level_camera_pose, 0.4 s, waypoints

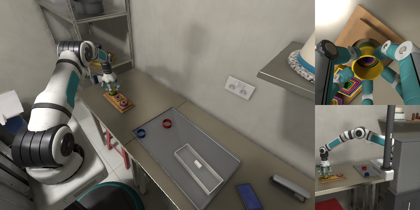R -331 727 928, -1 100 0, 90 1 43, 42, tips 0 -29 146, 27 -9 146, 17 23 146, -17 24 146, -28 -9 146. Base. Camera 1595, 2 69 72, 100 -3 0
R417682482499600500590501543042t500500500i500500500m500500500r500500500l500500500 B500500500

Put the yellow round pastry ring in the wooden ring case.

R417684482499600500590501543027t500505499i494502497m497495497r503494497l506502497
